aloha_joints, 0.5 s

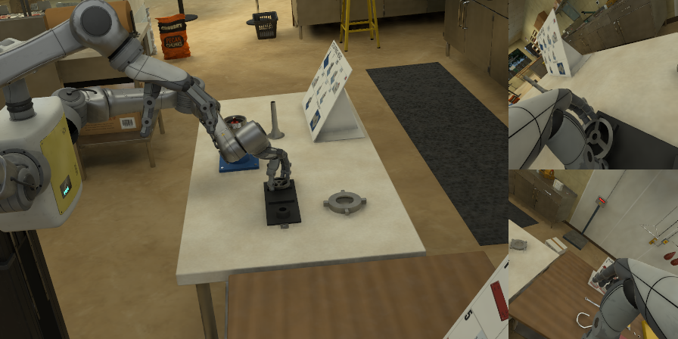R joints 1 134 28 99 123 -71 27, 523 -427 1389, 0 0 -100, 100 0 0, 104, tips 9 -10 133, 25 112 135, 7 113 135, -11 113 131. L joints 74 44 -82 98 53 -101 130, 706 219 909, 1 1 -100, -49 -87 -2, 67, tips 12 -8 134, 26 -92 135, 7 -92 135, -11 -44 71. Torso joints 710. Base. Camera 694 -1438 1794, -3 89 -45, 100 -1 -10
[1.284, 0.775, -1.427, 1.708, 0.921, -1.767, 2.273, 0.65, 0.012, -0.008, 0.134, 0.026, -0.092, 0.135, 0.007, -0.092, 0.135, -0.011, -0.044, 0.071, 0.015, 2.333, 0.489, 1.720, 2.144, -1.237, 0.475, 1.00, 0.009, -0.010, 0.133, 0.025, 0.112, 0.135, 0.007, 0.113, 0.135, -0.011, 0.113, 0.131, 0.710, 0.000, 0.000, 0.000]

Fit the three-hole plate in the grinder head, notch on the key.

[1.284, 0.775, -1.426, 1.708, 0.921, -1.767, 2.273, 0.47, 0.013, -0.024, 0.133, 0.025, -0.083, 0.136, 0.007, -0.084, 0.134, -0.011, -0.044, 0.067, 0.015, 2.333, 0.489, 1.720, 2.144, -1.237, 0.475, 1.00, 0.009, -0.010, 0.133, 0.025, 0.112, 0.135, 0.007, 0.113, 0.135, -0.011, 0.113, 0.131, 0.710, 0.000, 0.000, 0.000]
